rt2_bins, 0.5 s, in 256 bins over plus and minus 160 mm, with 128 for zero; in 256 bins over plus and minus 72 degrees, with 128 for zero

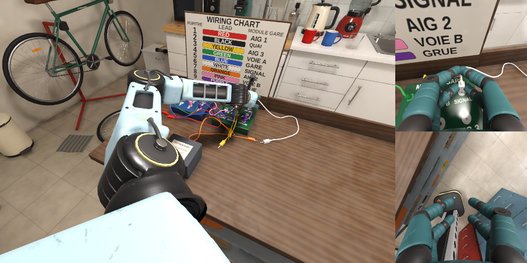R 396 -285 195, 0 0 -100, -23 -97 0, 25, tips 19 -20 131, 19 20 131, -19 20 131, -19 -20 131. L 581 601 82, 73 41 -54, 49 -87 0, 0, tips 18 2 131, 19 -7 132, -19 -10 130, -19 12 130. Base. Head 66 44. Camera 86 76 534, 29 66 -69, 92 -40 0

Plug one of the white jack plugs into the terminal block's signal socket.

0 128 128 128 128 128 128 199 128 128 128 128 128 128 128 128 128 128 128 128 128 128 125 128 128 128 255 128 128 128 128 128 128 128 128 128 128 128 128 128 128 128 128 128
